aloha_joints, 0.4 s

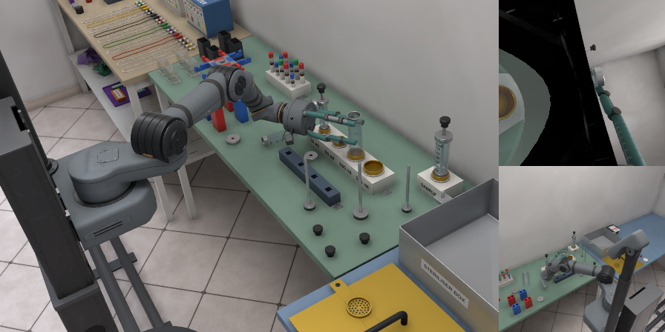R joints 20 -51 87 60 -124 111 -7, 731 -76 147, 49 -87 0, 41 23 88, 56. Torso joints 765. Base. Camera -49 -1160 1069, 31 73 -60, 87 -47 -13
[0.341, -0.896, 1.518, 1.042, -2.163, 1.943, -0.128, 0.44, 0.765, 0.000, 0.000, 0.000]

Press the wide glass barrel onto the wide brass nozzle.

[0.322, -0.872, 1.528, 1.029, -2.163, 1.933, -0.161, 0.37, 0.765, 0.000, 0.000, 0.000]
